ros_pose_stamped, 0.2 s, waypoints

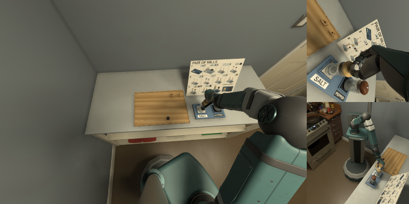R 492 394 183, 30 -13 -94, 41 91 0, 19, tips 15 29 124, 24 62 125, 6 64 125. Base. Head 62 62. Camera -30 230 885, 22 42 -88, 88 -47 0
pose: {position: {x: 0.4918, y: 0.3936, z: 0.1834}, orientation: {x: 0.205, y: 0.965, z: -0.032, w: 0.163}}
gripper: {position: 0.0192}
thumb: {thumb_x: 0.0148, thumb_y: 0.0286, thumb_z: 0.1243}
index: {index_x: 0.0237, index_y: 0.0616, index_z: 0.1252}
middle: {middle_x: 0.0063, middle_y: 0.0640, middle_z: 0.1247}
base: {forward: 0.0000, left: 0.0000, turn_left: 0.000}
head: {pan: 1.083, tilt: 1.081}

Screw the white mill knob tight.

pose: {position: {x: 0.4937, y: 0.3924, z: 0.1835}, orientation: {x: 0.373, y: 0.927, z: -0.007, w: 0.034}}
gripper: {position: 0.0041}
thumb: {thumb_x: 0.0158, thumb_y: 0.0333, thumb_z: 0.1234}
index: {index_x: 0.0240, index_y: 0.0605, index_z: 0.1249}
middle: {middle_x: 0.0062, middle_y: 0.0625, middle_z: 0.1242}
